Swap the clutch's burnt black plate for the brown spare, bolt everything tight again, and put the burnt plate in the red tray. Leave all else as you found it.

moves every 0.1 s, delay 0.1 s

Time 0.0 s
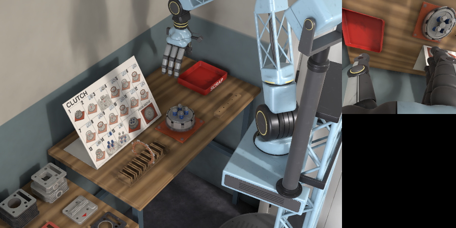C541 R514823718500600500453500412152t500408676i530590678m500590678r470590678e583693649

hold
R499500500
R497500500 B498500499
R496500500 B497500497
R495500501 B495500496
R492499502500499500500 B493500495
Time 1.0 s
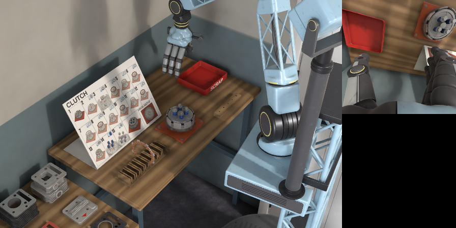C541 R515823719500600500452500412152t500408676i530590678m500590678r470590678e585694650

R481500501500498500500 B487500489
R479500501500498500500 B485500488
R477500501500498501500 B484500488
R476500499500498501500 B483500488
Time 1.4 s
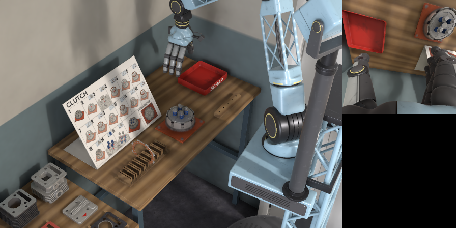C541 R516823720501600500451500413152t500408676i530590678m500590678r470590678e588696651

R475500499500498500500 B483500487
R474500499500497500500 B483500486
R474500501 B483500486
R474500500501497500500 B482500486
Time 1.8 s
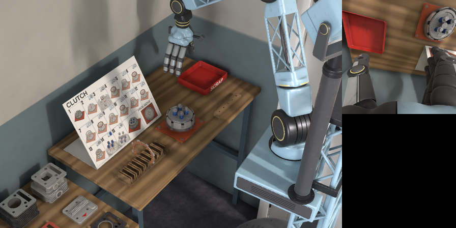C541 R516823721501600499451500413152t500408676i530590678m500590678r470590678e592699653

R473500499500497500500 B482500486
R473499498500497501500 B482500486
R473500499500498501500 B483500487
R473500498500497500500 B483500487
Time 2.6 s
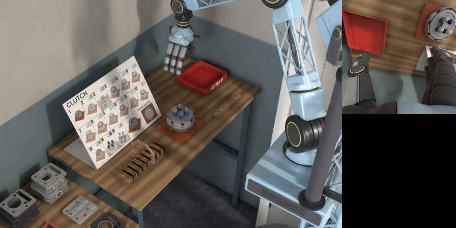C541 R517823721500600499451500413152t500408676i530590678m500590678r470590678e597706654

R479501497500497500500 B488500491
R482500497 B490500493
R484499497501499500500 B492500494
R486500497500498500500 B493500495
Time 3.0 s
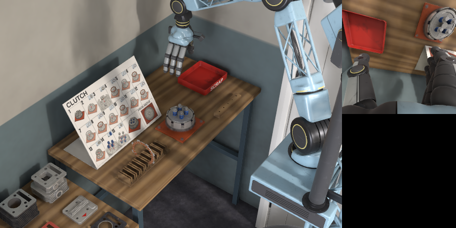C541 R516823720500600500451500413152t500408676i530590678m500590678r470590678e599708654

R490501497 B494500496
R493500497 B496500497
R494500497
R495500497500499500500
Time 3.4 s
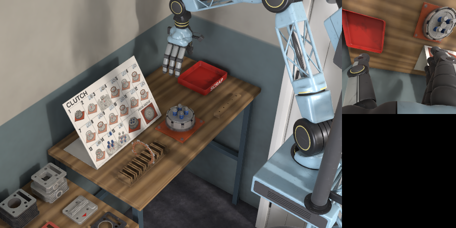C541 R515823719500600499452500412152t500408676i530590678m500590678r470590678e599710654

R497500498
R498499498
hold
hold
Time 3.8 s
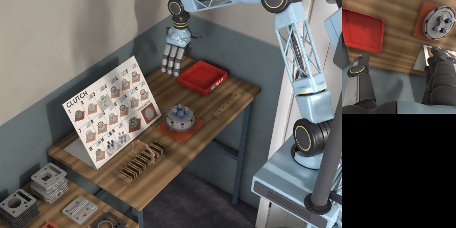C541 R514823718501600499453500412152t500408676i530590678m500590678r470590678e598710654

hold
hold
Ri500506497r500506497
Ri500517492r500517492
Ri500522488r500522488
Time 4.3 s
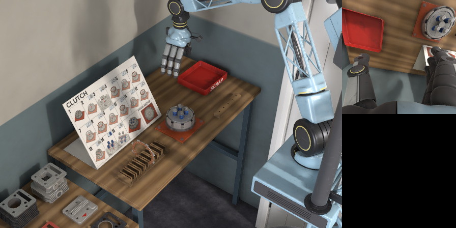C541 R513823718500600499453500412152t500408676i530593677m500590678r470593677e598710654

Ri500523487r500523487
Ri500518488r500518488
Ri500514489r500514489
hold
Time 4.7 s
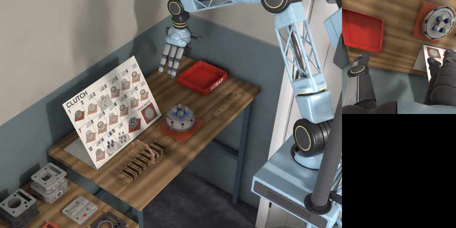C541 R513823718500600499453500412152t500407676i530619662m500590678r470619662e598710654

hold
R500499497500503500500t500502500m500499500
R500498494500506500500t500505500m500495500
R501496488500512500500t500508500m500492500
R502494482500517500500t500510500m500490500
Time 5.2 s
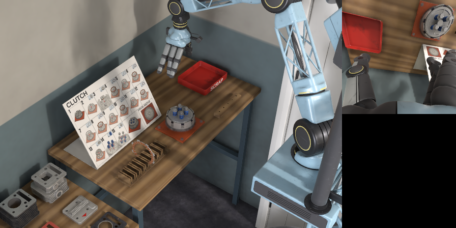C541 R513823717500600499448500415152t500411676i530621661m500587679r470621661e598709653

R502493476500522500500t500511500m500490500
R502492474500525500500t500509499m500489499
R502492474500527500500t500507499m500490499
R503492474500527500500t500506499m500490499
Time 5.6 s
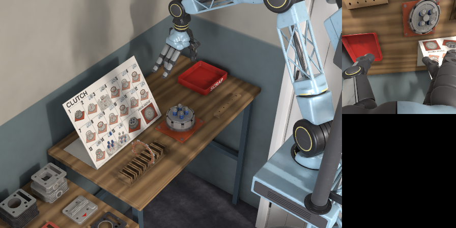C541 R514820707500600500423500436127t500423676i530621661m500573678r470621661e598704645

R502493473500527500500t500506500m500490500
R502494473499527500500t500507500m500494500
R502496472499527500500t500508500m500494500
R503498473500527500500t500509500m500494500
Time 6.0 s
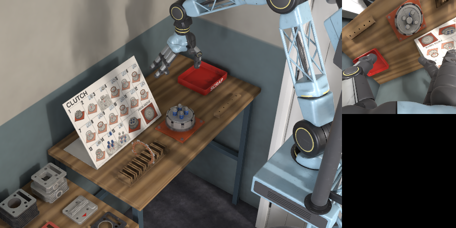C541 R515817697500600500405500470111t500429676i530621661m500563678r470621661e599699635

R503499472500527500500t500509500
R502500472500527500500t500500501m500494501
R503500472499527500500t500510501i500501499m500479499r500501499
R502500472499526500500t500499500i500504496m500500501r500504496
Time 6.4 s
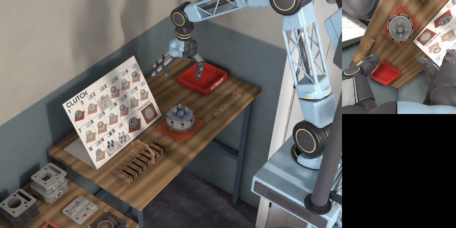C541 R516817685499600500400499508098t500435676i530621661m500557678r470621661e599695626

R503500472500526500500t500503499m500504500
R503500473500526499500t500503499m500509500
R502499475500524499500t500502499m500505499
R502499479499521500500
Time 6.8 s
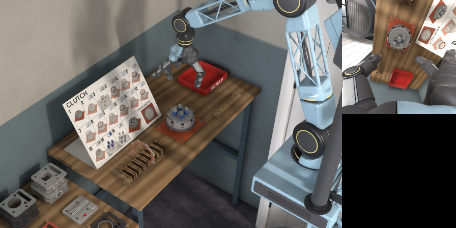C541 R517817674500600500410500544094t500439676i530620661m500556678r470620661e600692618

R501500484499515500500
R501500491500509500500m500501500
R500500496500504500500
hold
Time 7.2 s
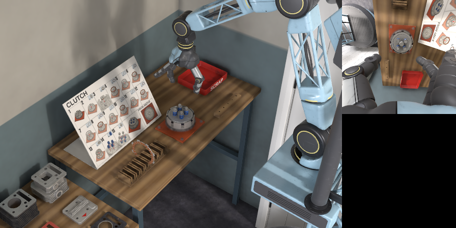C541 R517817668500600500420500561095t500440676i530620661m500558678r470620661e601690613

hold
R500500500
hold
R500501500500502500500t500504500m500496500
R500502501500505500500t500507500m500493500
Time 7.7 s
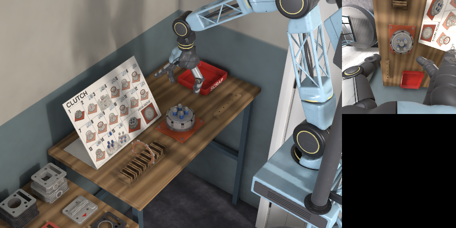C541 R517817668500600500421500561095t500440676i530620661m500558678r470620661e601690613

R499504502500510500500t500510500m500489500
R498506504500517500500t500510500m500488500
R498508506500524500500t500510500m500488500
R498510507500529500500t500510500m500488500
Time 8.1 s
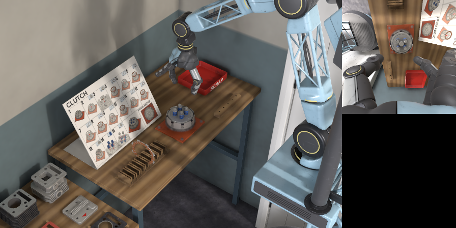C541 R517818669500600500430500571077t500448676i530620661m500548678r470620661e600691614

R497511506500531500500t500511500m500488500
R497512507500532500500t500512500m500488500
R497511507500532500500t500512500m500488500
R497511507500532501500t500512500m500488500
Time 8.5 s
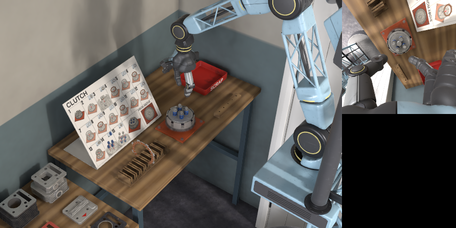C541 R516823672500600500466500594052t500459676i530620661m500535678r470620661e596692615

R497511507500531501500t500512500m500488500
R498511507500531500500t500512500m500494500
R498510506500532500500t500511500m500495500
R499510504500532500500t500505500m500496500
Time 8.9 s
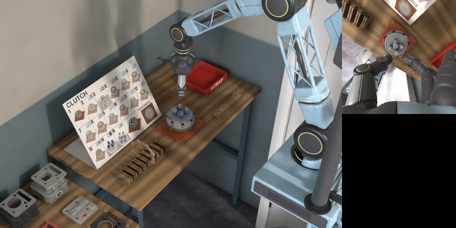C541 R515827675500600500511500599026t500472676i530620661m500522678r470620661e591694616

R499510503501531500500m500499500
R499509502500531500500t500505498i500503497m500491497r500503497
R499508501500532500500t500501500i500505496m500499500r500505496
R500508501500532500500t500503499m500495498
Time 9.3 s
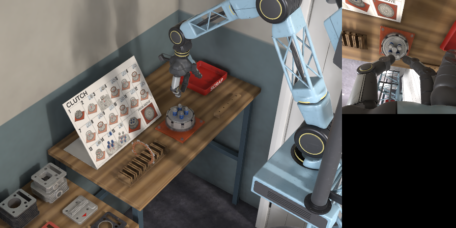C541 R514831676500600500553500585017t500478676i530620661m500518678r470620661e587696615

R500508501500532500500t500507498i500502499m500490497r500502499
R500508500500532500500t500499501i500504497m500502501r500504497
R500508501500532500500t500499501e492503498
R500508501500531500500e492503498
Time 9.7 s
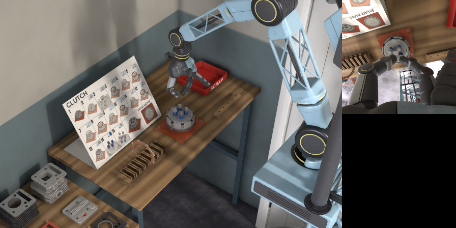C541 R514835676500600500585500552004t500483674i530622660m500510675r470622660e583697614

R500508501500531500500e491503497
R499508500500532500500e490504495
R499508501500532500500e490504495
R500508501500532500500e489504495
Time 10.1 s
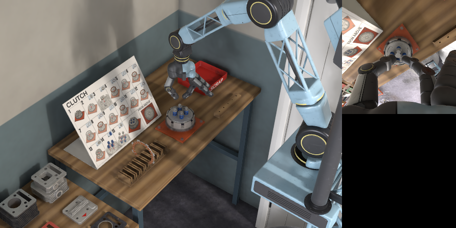C541 R514838677500600500600500510014t500480676i530624658m500517678r470624658e580698613

R500508501500531499500e489504495
R500508501500531499500
R500508501500530500500
R500507501500527500500
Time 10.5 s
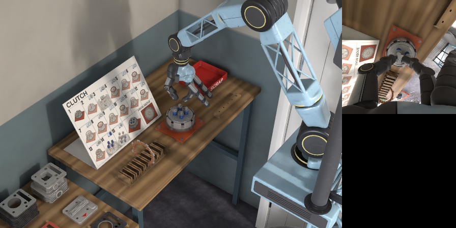C541 R514841677500600500594500466014t500480676i530624658m500517678r470624658e575700611

R500505500500521500500
R500504500500514500500
R500502500501508500500e494502493
hold
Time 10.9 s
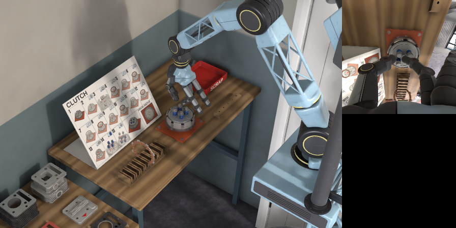C541 R514844677500600499579500438014t500480676i530624658m500517678r470624658e572701609

hold
hold
hold
R500503500
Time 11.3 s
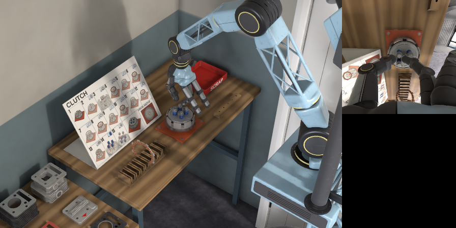C541 R514844677500600500577500436014t500480676i530624658m500517678r470624658e571702607

R500506500500499500500e493503498
R501509500499498500500e490505497
R500511499e490506497
R500510499500498500500
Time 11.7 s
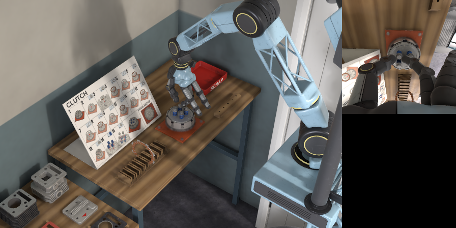C541 R514846677500600500578500437014t500480676i530624658m500517678r470624658e569703607

R500507500
R501504500
Rm500503501
hold
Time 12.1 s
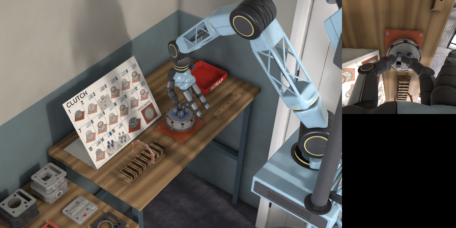C541 R514848677500600500579500438012t500480676i530624658m500516677r470624658e567704607

Rm500505502
hold
Rt500503500m500503501
Rt500504500
R501503499t500504500
Rt500504500
Rt500503499m500497500
Rt500510496i500498502m500487495r500498502
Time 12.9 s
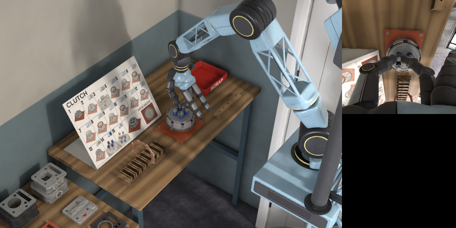C541 R514849677500600500579500438009t500483676i530624658m500515677r470624658e567704607

R501503500500489500500t500516493i500494505m500477490r500494505
R500502500500469500500t500517491i500490508m500476488r500490508
R500502500500454501500t500518492i500491507m500475489r500491507
R501502500500449501500i500492506r500492506
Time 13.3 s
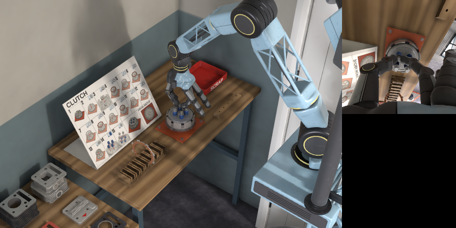C541 R514849677500600500592499461006t500485675i530617664m500513676r470617664e568704609

R501501500500448500500i500492505r500492505
R501501500500449500500i500492505m500475488r500492505
R501501500500449500500i500492505r500492505
R501501500500449500500i500492505r500492505
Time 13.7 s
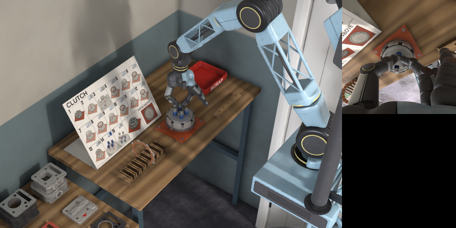C541 R514849677500600500595500531005t500484675i530607670m500513676r470607670e573702614

R501501500500449500500
R501501500500450500500
R501501500500450500500
R501501500500449500500
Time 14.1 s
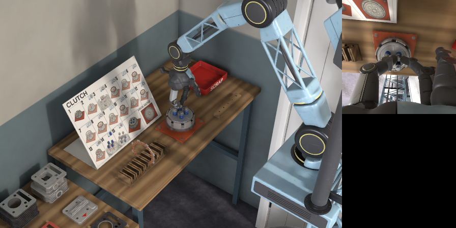C541 R514849677500600500552500585005t500484675i530601674m500513676r470601674e577702620

R501501500500449500500e514499518
R501501500500449500500
R502501501500450500500
R502501501500449500500
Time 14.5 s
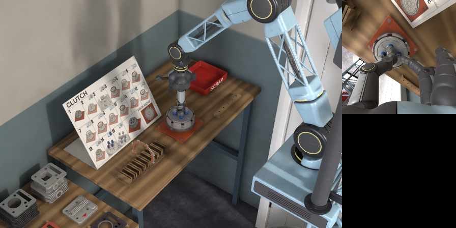C541 R514849677500600500483500599005t500484675i530600674m500513676r470600674e582701626

R502501501500449500500
R501501501500449500500
R501501501500450500500
R501501501500450500500
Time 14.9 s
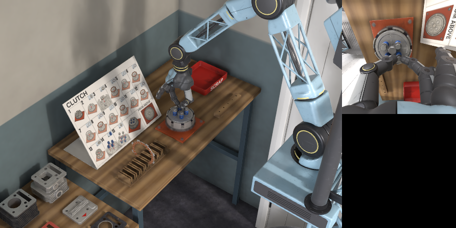C541 R514849677500600501423500564005t500484675i530600674m500513676r470600674e587702632

R501501501500450500500
R501501502500449499500
R501501502500449499500
R501501502500448500500
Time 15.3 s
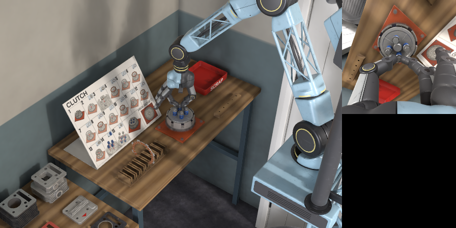C541 R514849677500600500400500498005t500485675i530600674m500513676r470600674e591703638

R501500502500448500500e515506521
R501500502500448500500
R500501502500448500500
R500500501500447500500
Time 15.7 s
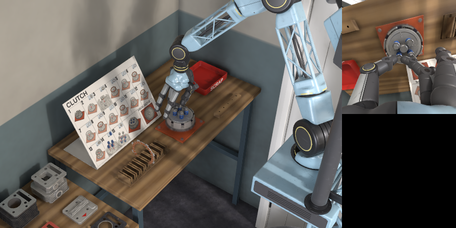C541 R514849677500600500426500433005t500485675i530600674m500513676r470600674e596705645

R500500502500447500500
R500500502500447500500
R500500501500448500500
R500500501501448501500
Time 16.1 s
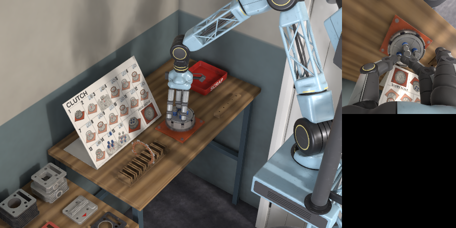C541 R514849677500600500491500400005t500485675i530600674m500513676r470600674e602708653

R500500501501458501500
R500500501500478500500
hold
R500500501500500500500
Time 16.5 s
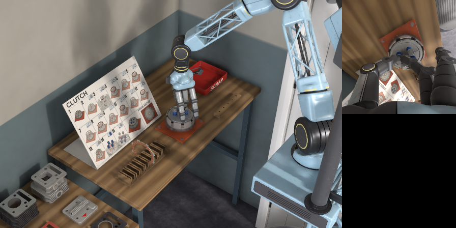C541 R514849677500600500538500407005t500485675i530600674m500513676r470600674e606712659

hold
Rt500513494m500481491
R500499501t500504498m500493497
R500497501t500499500m500500501
R500496501m500501500
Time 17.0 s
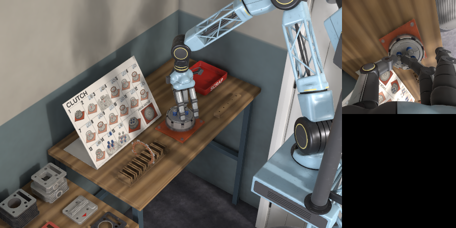C541 R514849677500600500537500407007t500484675i530600674m500515677r470600674e606712659

R500495500500503500500t500499500
R500498499500520500500t500498500m500500499e497496493
R500500498500539500500
R500501498500549500500t500497500i500508495r500508495
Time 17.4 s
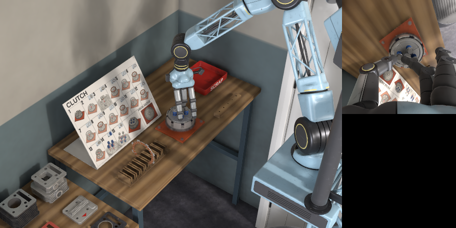C541 R514848677500600500520500402009t500483675i530600674m500515677r470600674e606711658

R499500499500551500500t500498500
R500500500500551500500i500512492r500512492
R500500500500552500500i500513491m500501501r500513491
R500499499500551500500t500499501i500512492m500502501r500512492
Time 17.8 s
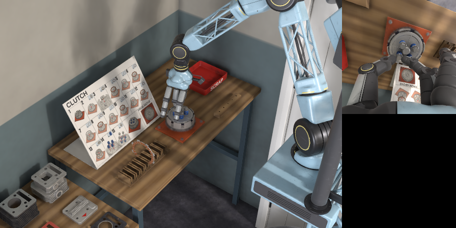C541 R514848677500600500450500413011t500481675i530610669m500516677r470610669e600707650

R500500499499551500500i500509493r500509493
R500500500500551500500i500506495r500506495
R500500501500551500500i500505496r500505496
R500499500500551500500i500505496r500505496
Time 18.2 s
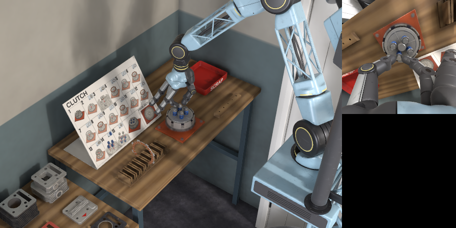C541 R514848677500600500405500468014t500480676i530618663m500517678r470618663e595704642

R500500500500551500500i500505496r500505496
R501500500500551500500
R500500499500551500500i500502498r500502498e491497487
R500500499500551500500
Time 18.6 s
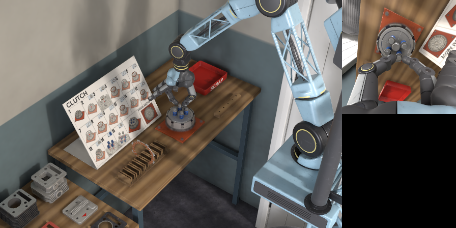C541 R514848678500600500408500539014t500480676i530624658m500517678r470624658e590702635

R498500495499551500500i500501499
R500500498500551500500t500499500
R501500501500552500500t500498500
R500500501500551500500
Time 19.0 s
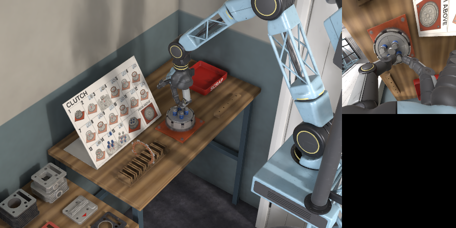C541 R514848677500600500457500590013t500481676i530625657m500517678r470625657e586701629

R499499500500550500500t500499500
R500500500500550500500
R501500500500550500500
R500500500500549500500
